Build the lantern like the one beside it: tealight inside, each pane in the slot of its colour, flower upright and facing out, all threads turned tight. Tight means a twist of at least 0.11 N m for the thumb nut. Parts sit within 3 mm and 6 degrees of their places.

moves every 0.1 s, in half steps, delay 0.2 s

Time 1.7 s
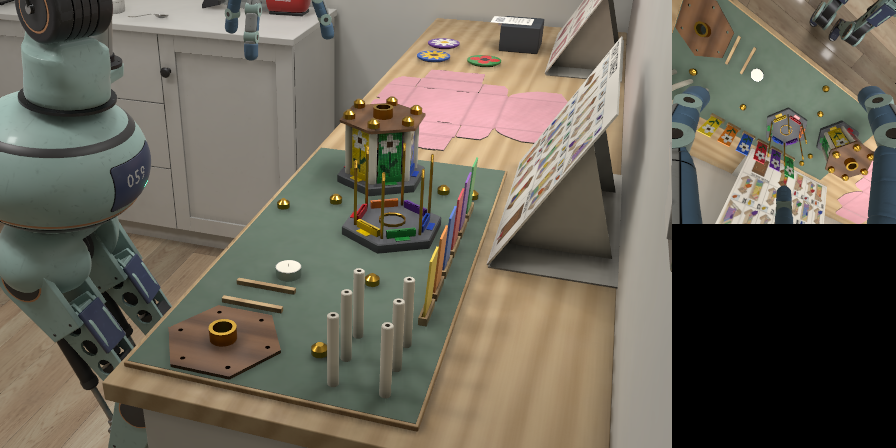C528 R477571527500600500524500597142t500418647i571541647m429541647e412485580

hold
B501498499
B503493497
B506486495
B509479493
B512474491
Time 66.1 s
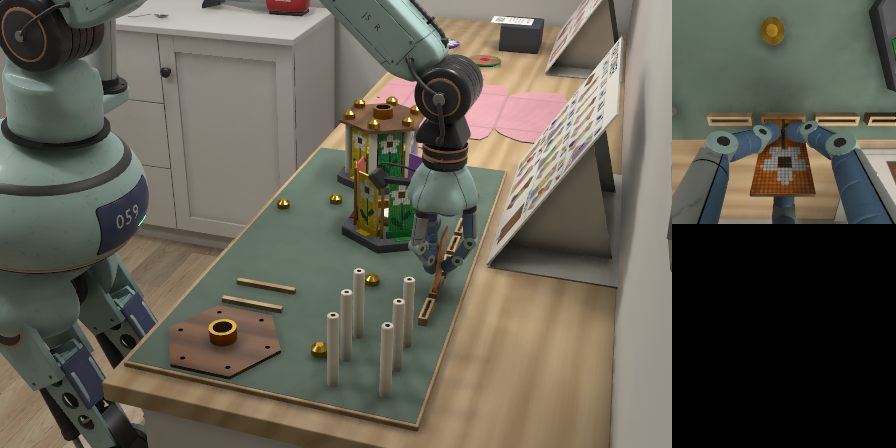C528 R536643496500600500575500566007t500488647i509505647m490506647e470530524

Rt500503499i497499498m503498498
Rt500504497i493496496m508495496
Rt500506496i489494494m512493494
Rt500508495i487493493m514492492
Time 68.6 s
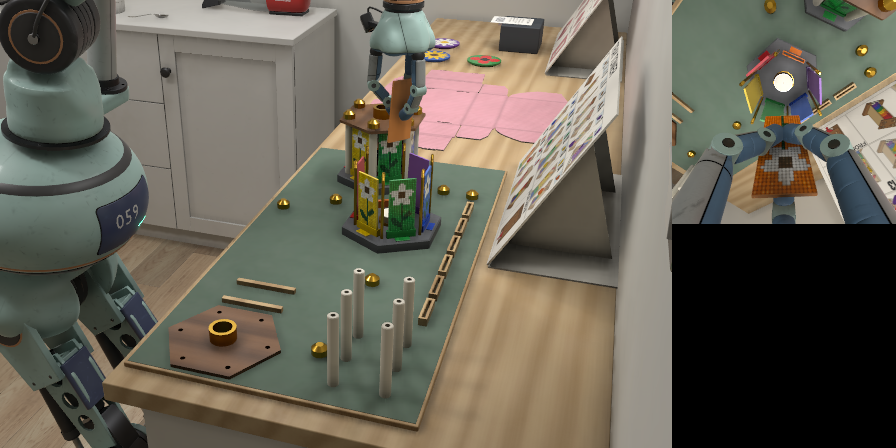C528 R524603544501600496600499500001t500492646i506502646m491505647e447498550

R493590530500534500500
R496598512502526499500
R499590503501516497500
R500570500
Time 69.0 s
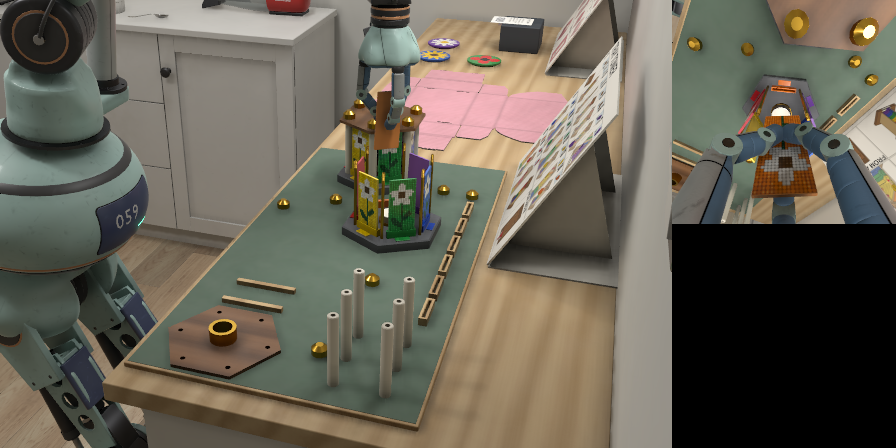C528 R521615557500600495597498474001t500492646i506502646m491505647e451501555

R500548500
R500524500
Rt500508496m512491492
hold
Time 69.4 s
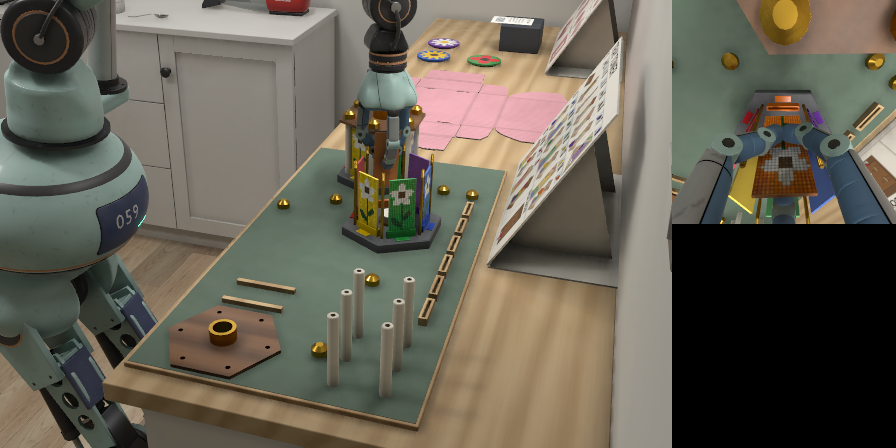C528 R521631557501600495594498467001t500492646i506502646m491505647e458507555

hold
R499510498499502498500
R497520499497504495500
R498524501
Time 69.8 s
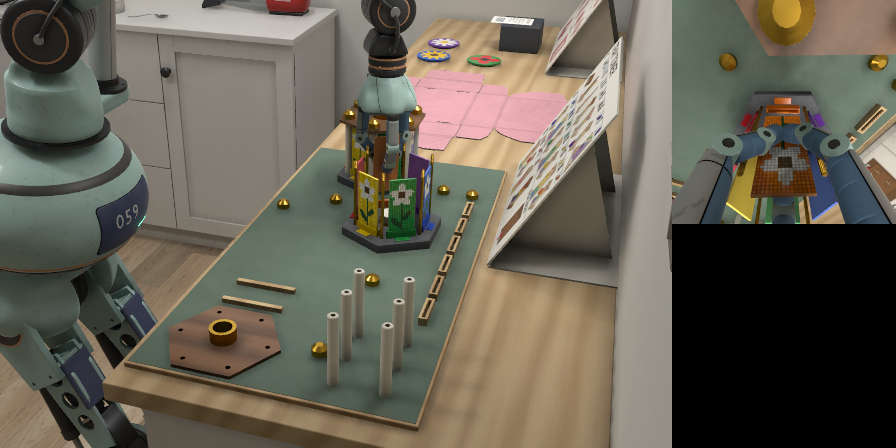C528 R521632557501600495594497467001t500492646i506502646m491504647e459508555

R500522500
R500522500
R500520500
hold
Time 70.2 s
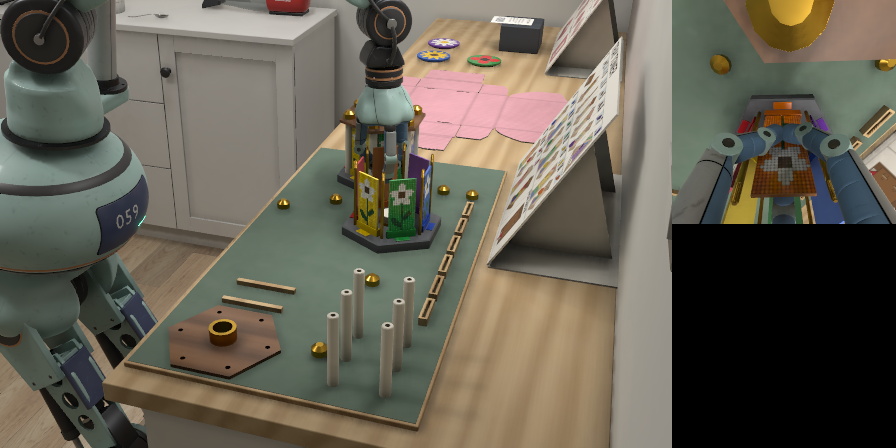C528 R521637557503600494594495466001t500492646i506502646m491504647e460509556

R500502500
hold
hold
Rt500504498i494498497m506495496
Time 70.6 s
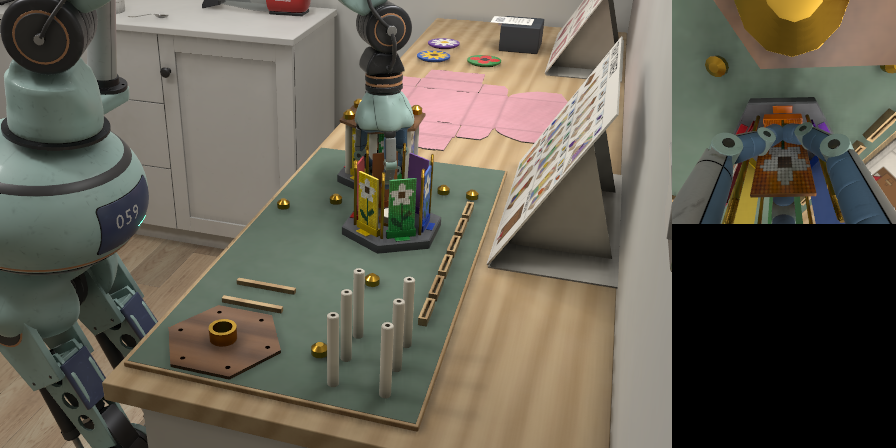C528 R521639557503600494594495466001t500492646i506502646m491504647e462511556

Rt500501500i499500500m501500500
Rt500498500i502501500m498501500
Rt500496500i504502500m497502500
Rt500495500i506504500m496502499
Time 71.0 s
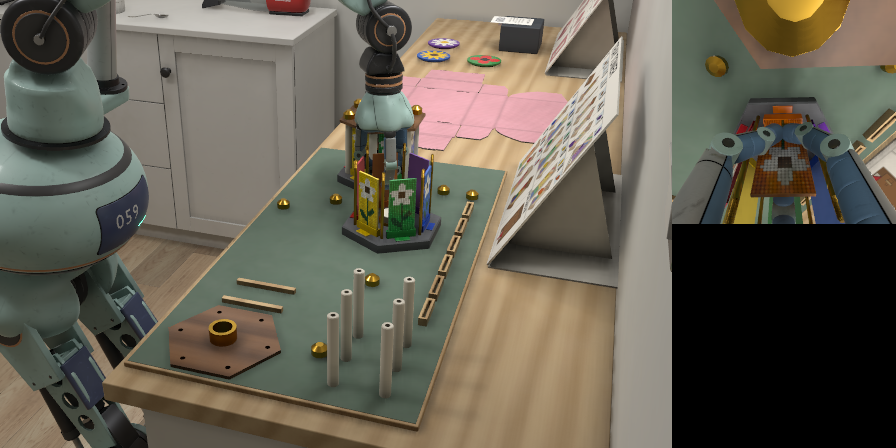C528 R521639557503600494594495466003t500491647i507502647m490505648e462511556

Rt500496500i505504500m497502499
Rm499501500
hold
R500490500m501500500
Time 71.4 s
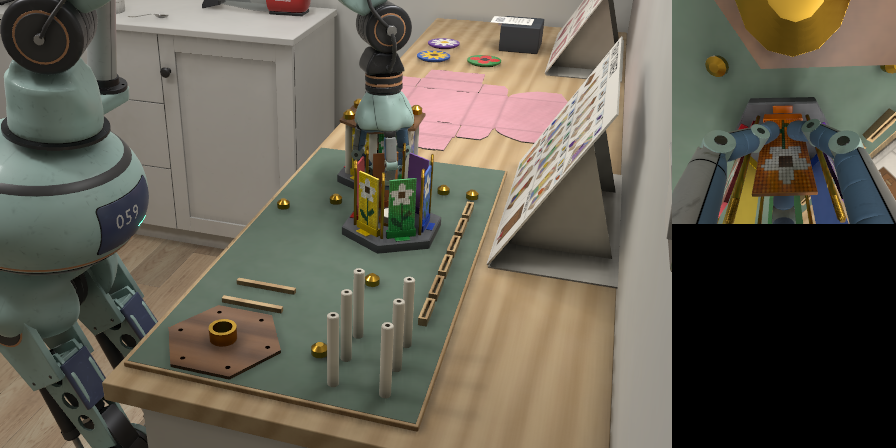C528 R521639557503600494594495466013t500486647i512506647m486508647e462511556

R500470500i500501500
R500442500
R500416500
R499402498t500494500i505503500m495503500
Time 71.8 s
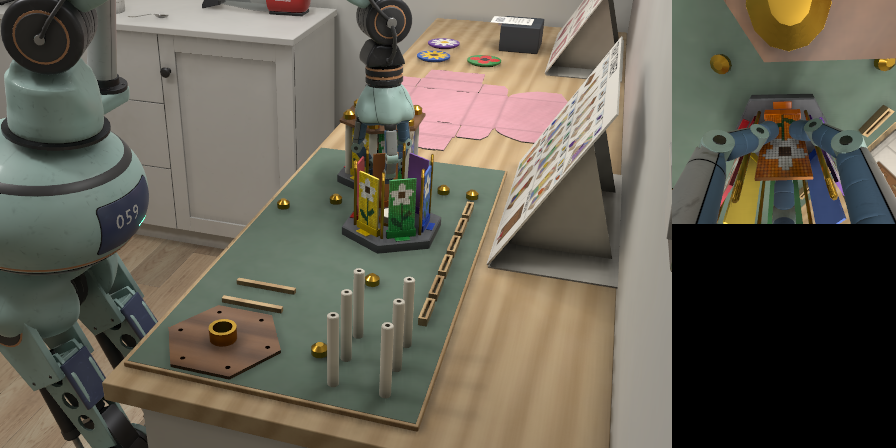C528 R521634557503600493594495466014t500485647i513507647m487508647e460509556

R498402494501500502500
R497418476t500495500
R494448449501500502500
R490478424503500501500
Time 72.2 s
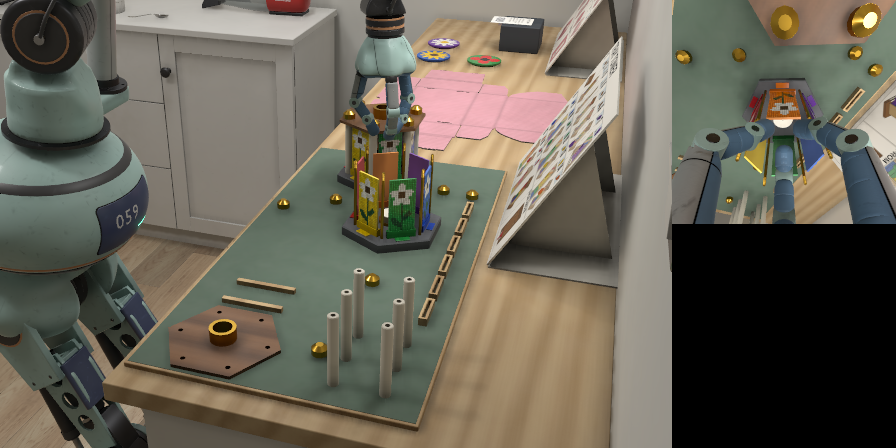C528 R521614556503600494594495466023t500480647i517510647m483510647e450500555

R488498406
R485508398501500502500
R483512395
R484512396501498502500
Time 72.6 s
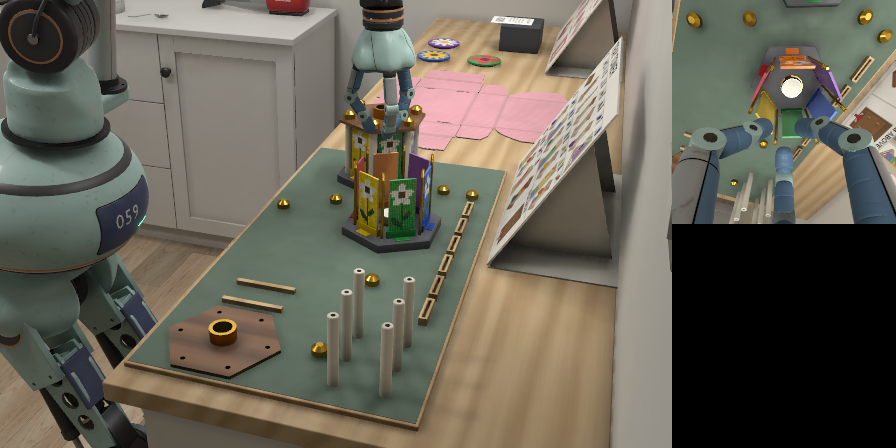C528 R518610539503600496594496466026t500479647i518510647m482511647e445497549

R484512396
R485512398501500502500
R485512398501500502500
R486512395
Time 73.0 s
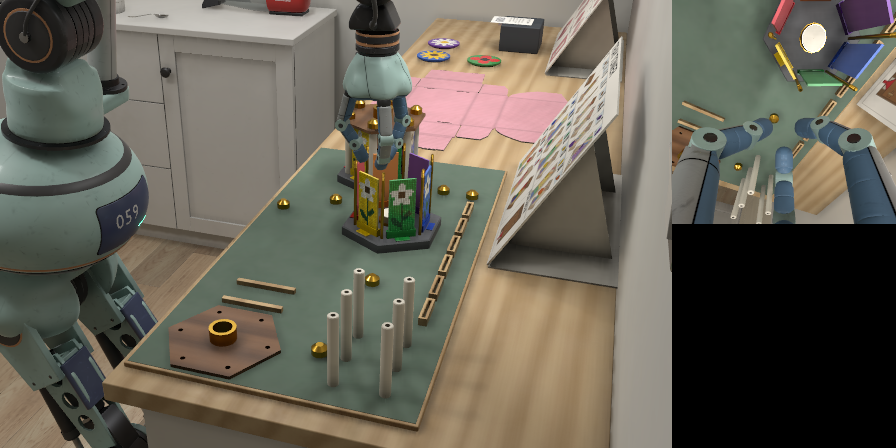C528 R514612516502600497594498466026t500479647i518510647m482511647e446498540

R484512396500500500500
R484512396501500502500
R484514396
R486518403
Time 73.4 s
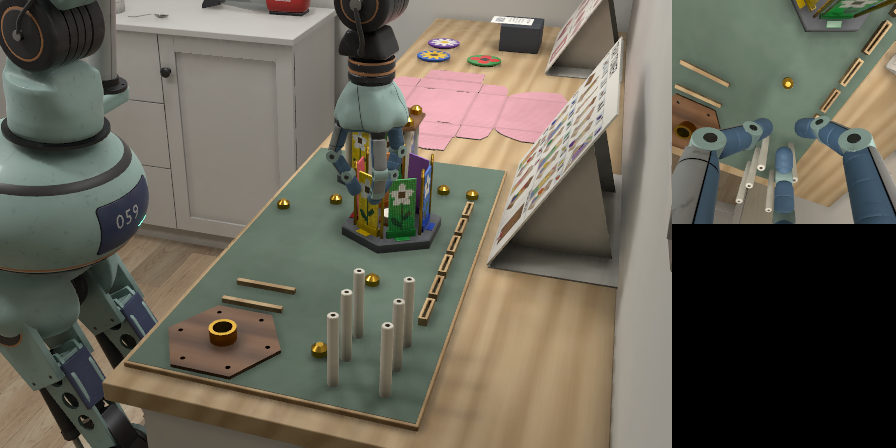C528 R511615493501600499594499466026t500479647i518510647m482511647e447502530

R487524409500500500500
R489530426
R494532457
R498524482
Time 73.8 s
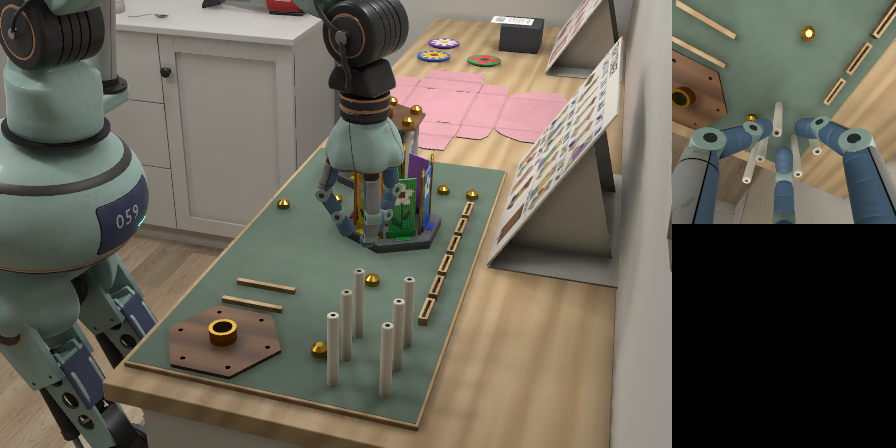C528 R508620473500600500594500466026t500479647i518510647m482511647e449509519

R500512496
hold
hold
hold
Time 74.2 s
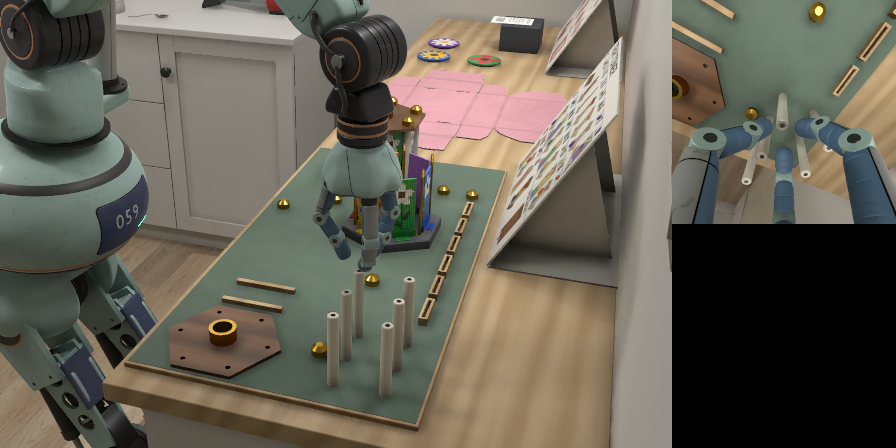C528 R507624469500600500594500466026t500479647i518510647m482511647e451513515

R500518500
R498540501
R498564501
R500574500
R500564500
